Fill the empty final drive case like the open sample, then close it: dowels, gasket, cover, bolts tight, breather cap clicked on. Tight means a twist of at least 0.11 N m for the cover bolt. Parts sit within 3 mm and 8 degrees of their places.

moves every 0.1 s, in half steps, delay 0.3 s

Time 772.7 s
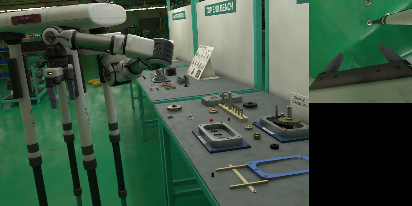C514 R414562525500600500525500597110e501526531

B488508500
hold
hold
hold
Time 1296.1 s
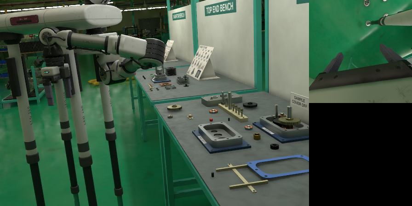C514 R407562537500600500525500597110e494526543

B522488500
B517491500
hold
hold
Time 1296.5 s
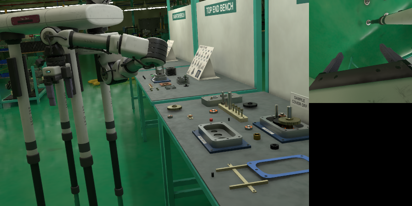C514 R410562534500600500525500597110e497526540

hold
hold
hold
hold
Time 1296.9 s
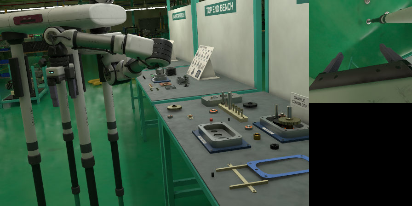C514 R413562532500600500525500597110e500526537

hold
B493503500
B483507500
B477509500
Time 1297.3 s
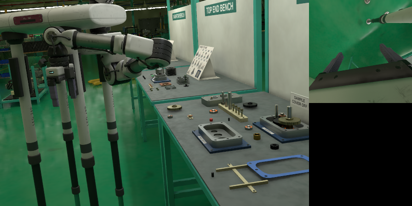C514 R413562532500600500525500597110e500526537

B482507500
hold
hold
hold
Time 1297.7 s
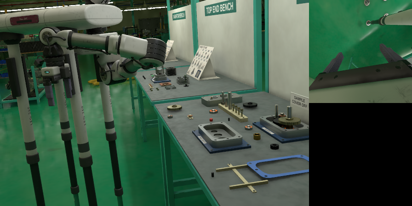C514 R406562537501600500525500597110e494526542

hold
hold
hold
hold
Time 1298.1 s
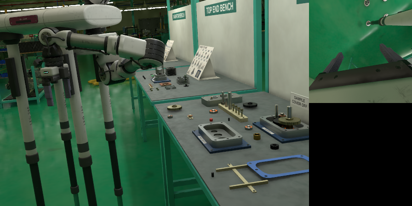C514 R406562537500600500525500597110e494526542

B507497500
B517494500
B522492500
B517494500
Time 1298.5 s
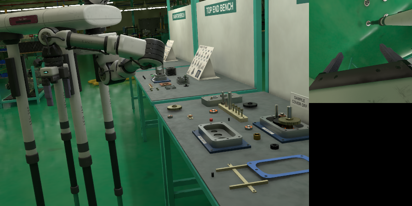C514 R407562536501600500525500597110e494526541

hold
hold
hold
hold
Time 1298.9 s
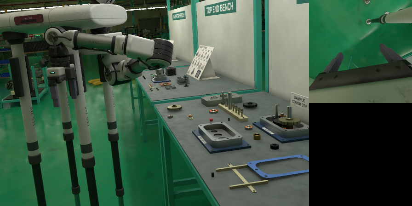C514 R414562531500600500525500597110e500526537

hold
hold
hold
B496502500
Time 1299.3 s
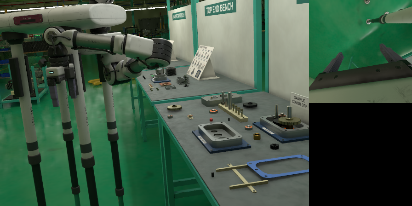C514 R413562532500600500525500597110e500526537

B487506500
B479510500
B478510500
B487506500
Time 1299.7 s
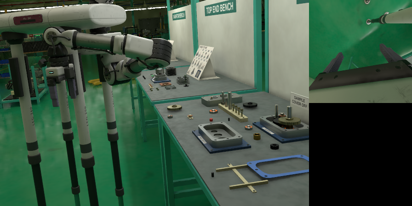C514 R411562533500600500525500597110e498526539

hold
hold
hold
hold
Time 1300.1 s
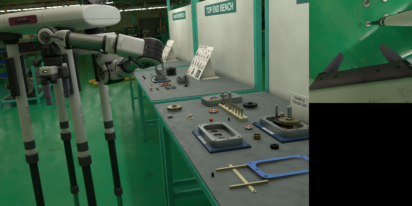C514 R405562538501600500525500597110e493526543

hold
hold
hold
B507497500
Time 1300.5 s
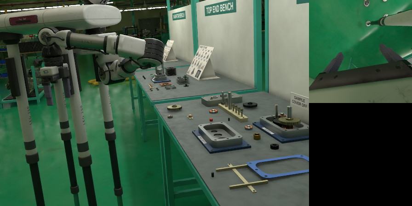C514 R406562538500600500525500597110e493526543

B517492500
B522490500
B516492500
hold
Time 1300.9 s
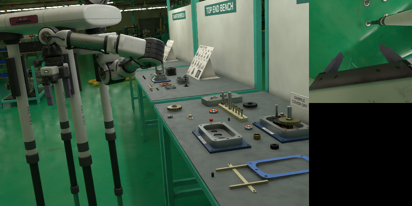C514 R408562536501600500525500597110e496526541

hold
hold
hold
hold
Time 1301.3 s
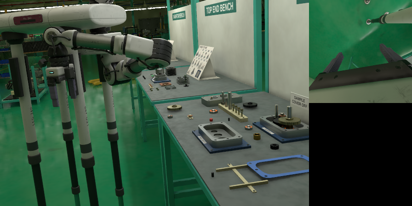C514 R412562533500600500525500597110e499526538

hold
B499500500
B492502500
B482505500
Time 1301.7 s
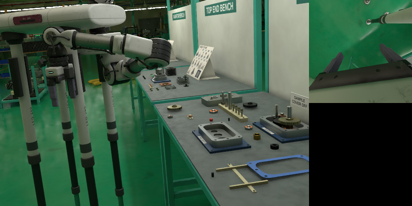C514 R412562533500600500525500597110e499526538

B478506500
B484505500
hold
hold
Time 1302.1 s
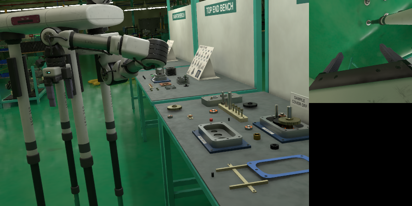C514 R408562535500600500525500597110e496526540

hold
hold
hold
hold
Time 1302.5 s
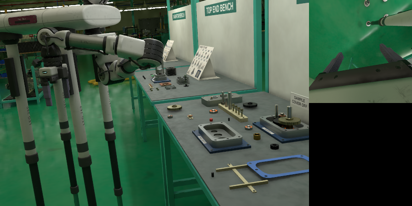C514 R406562537500600500525500597110e493526542

hold
hold
B501500500
B509497500
B520493500
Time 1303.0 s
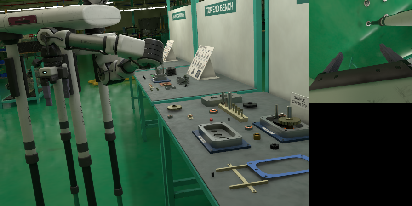C514 R405562537500600500525500597110e493526542

B524492500
B517495500
hold
hold
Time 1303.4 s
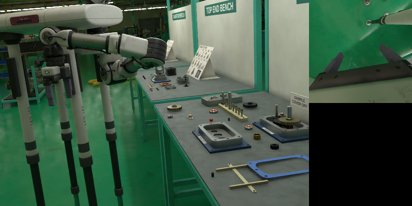C514 R411562533500600500525500597110e498526538

hold
hold
hold
hold
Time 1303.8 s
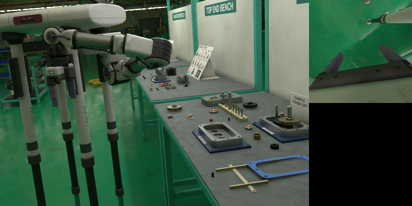C514 R412562532500600500525500597110e500526537

hold
hold
B499501500
B491504500
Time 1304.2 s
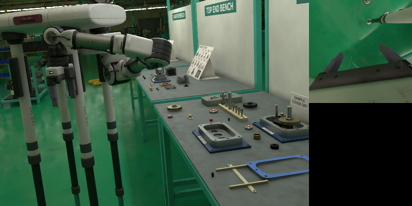C514 R412562532500600500525500597110e500526538

B480508500
B476510500
B482508500
hold
hold
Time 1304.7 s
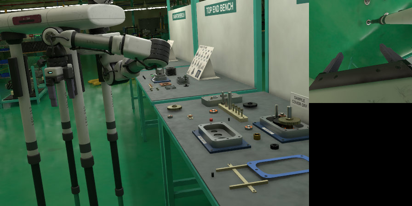C514 R410562534500600500525500597110e497526540

hold
hold
hold
hold
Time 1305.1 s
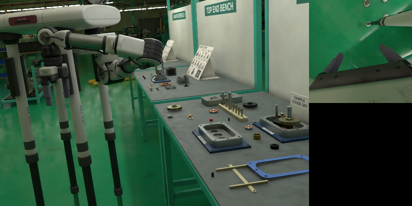C514 R405562538500600500525500597110e492526543

hold
B503498500
B512494500
B521490500
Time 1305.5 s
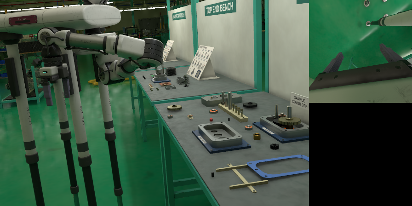C514 R405562538500600500525500597110e493526543

B521490500
B511494500
hold
hold
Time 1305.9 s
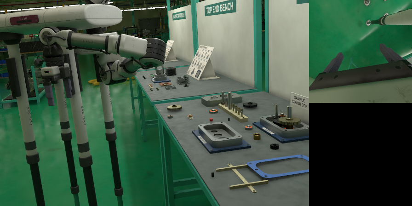C514 R410562533500600500525500597110e498526538

hold
hold
hold
hold
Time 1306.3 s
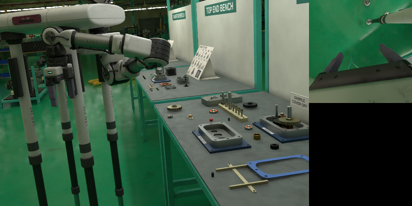C514 R411562532500600500525500597110e499526538

hold
hold
B504499500
B513495500
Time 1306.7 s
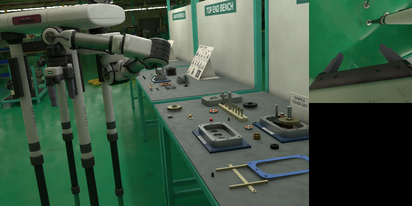C514 R412562532500600500525500597110e499526538

B522492500
B523492500
B513495500
hold
hold
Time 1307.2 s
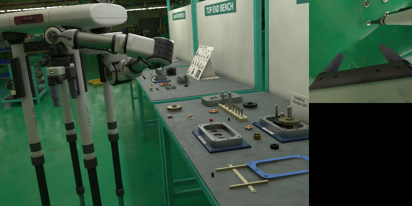C514 R417562528500600500525500597110e505526533

hold
hold
hold
hold
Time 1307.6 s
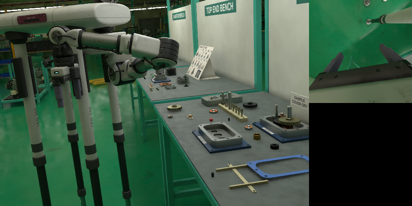C514 R418562527500600500525500597110e506526533

hold
hold
B497501500
B488505500
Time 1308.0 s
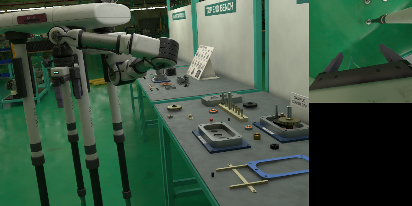C514 R419562527500600500525500597110e506526533

B479509500
B477510500
B486506500
hold
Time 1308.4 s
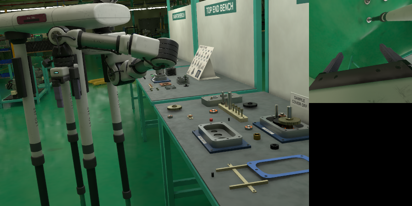C514 R417562528500600500525500597110e504526534

hold
hold
hold
hold
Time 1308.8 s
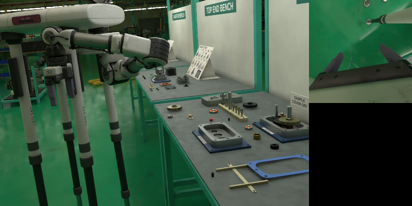C514 R412562533500600500525500597110e499526538

hold
hold
hold
B502499500
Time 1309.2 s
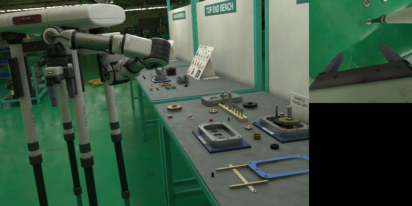C514 R412562533500600500525500597110e499526538

B511496500
B521493500
B523492500
B515494500
hold
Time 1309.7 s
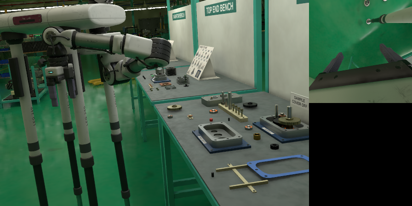C514 R413562532501600500525500597110e500526537

hold
hold
hold
hold
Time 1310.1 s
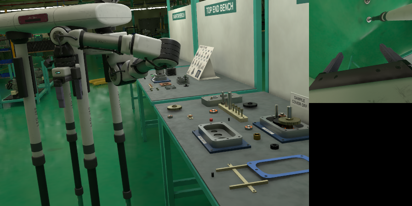C514 R419562527500600500525500597110e506526533

hold
hold
hold
B498501500
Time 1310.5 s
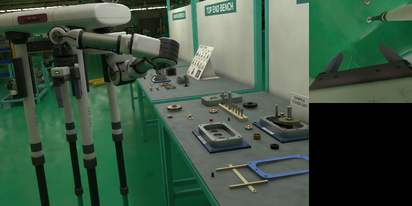C514 R419562528500600500525500597110e506526533

B491507500
B482516500
B476522500
B478520500
B487511500
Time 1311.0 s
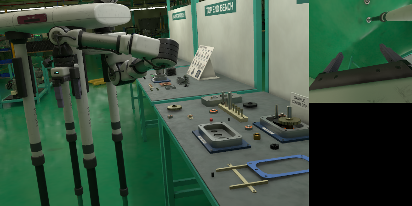C514 R417562530500600500525500597110e503526537

hold
hold
hold
hold
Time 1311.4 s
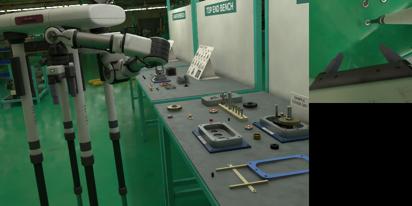C514 R411562539501600500525500597110e498526544

hold
hold
B500499500
B498493500
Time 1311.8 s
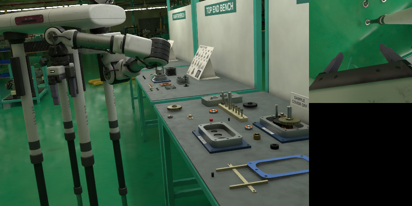C514 R411562538500600500525500597110e499526544

B496485500
B494480500
B495482500
hold
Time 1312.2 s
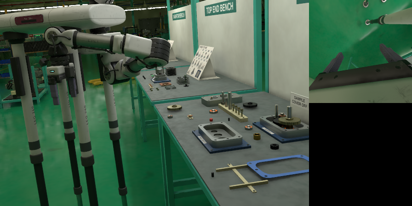C514 R411562537500600500525500597110e497526541

hold
hold
hold
hold
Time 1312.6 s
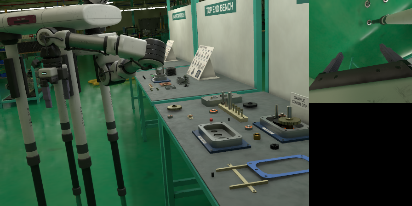C514 R407562531500600500525500597110e495526537

hold
hold
B500502500
B502509500
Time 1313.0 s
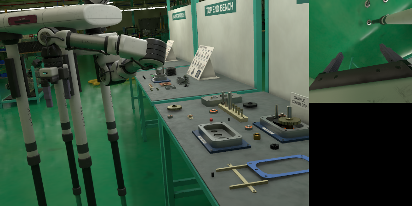C514 R408562531500600500525500597110e495526537

B503517500
B504521500
B503518500
hold
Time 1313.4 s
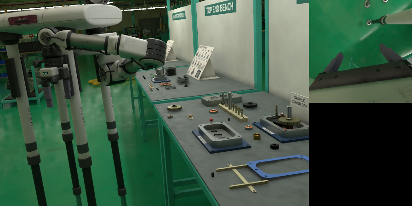C514 R408562532500600500525500597110e496526538

hold
hold
hold
hold
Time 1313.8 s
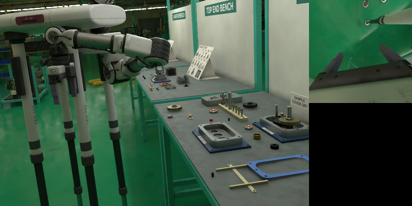C514 R411562540500600500525500597110e498526545

hold
hold
B503498500
B512494500
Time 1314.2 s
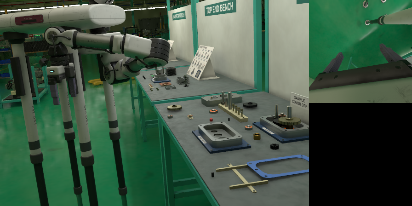C514 R411562539500600500525500597110e498526544

B520491500
B519491500
hold
hold
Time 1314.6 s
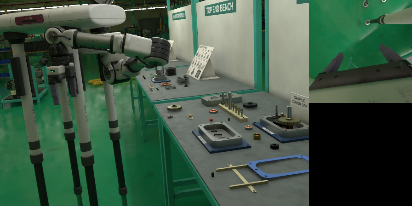C514 R413562537501600500525500597110e502526541

hold
hold
hold
hold
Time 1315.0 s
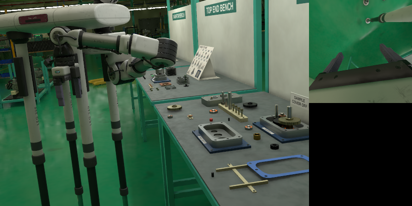C514 R417562534500600500525500597110e504526539

hold
hold
hold
B495501500
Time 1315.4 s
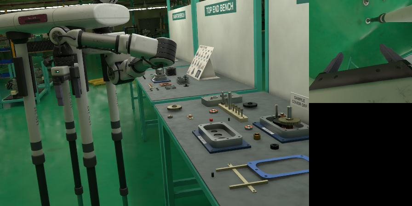C514 R417562534500600500525500597110e504526539

B485503500
B478505500
B481505500
hold
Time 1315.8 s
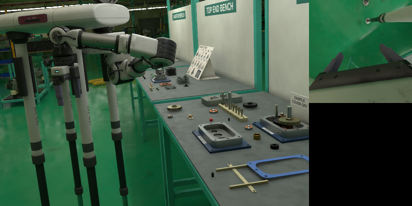C514 R416562534500600500525500597110e503526540

hold
hold
hold
hold
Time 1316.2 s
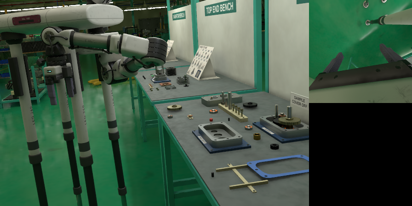C514 R409562538501600500525500597110e497526543

hold
hold
hold
hold
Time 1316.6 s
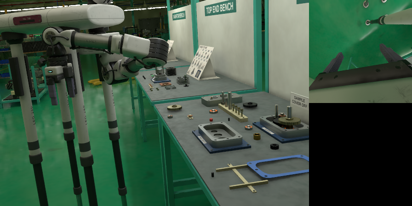C514 R410562538500600500525500597110e497526543

B506498500
B517495500
B525492500
B522493500
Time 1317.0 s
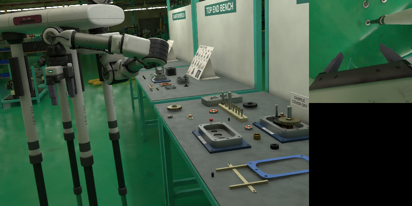C514 R410562537501600500525500597110e498526543

hold
hold
hold
hold
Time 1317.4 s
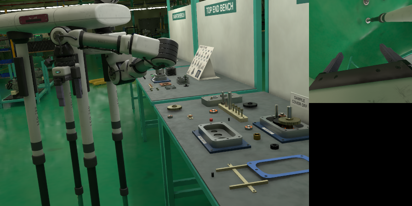C514 R419562532500600500525500597110e505526538

hold
hold
hold
hold
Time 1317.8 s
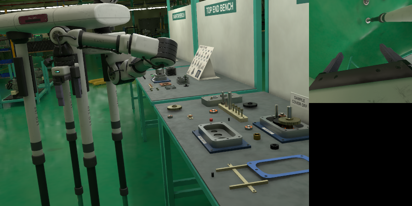C514 R418562533500600500525500597110e505526538

hold
B495502500
B485506500
B477508500
B480507500
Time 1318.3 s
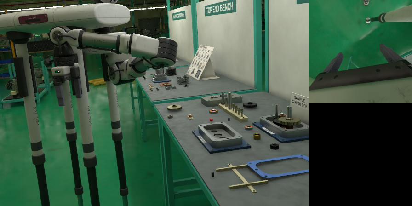C514 R418562533500600500525500597110e505526538

hold
hold
hold
hold
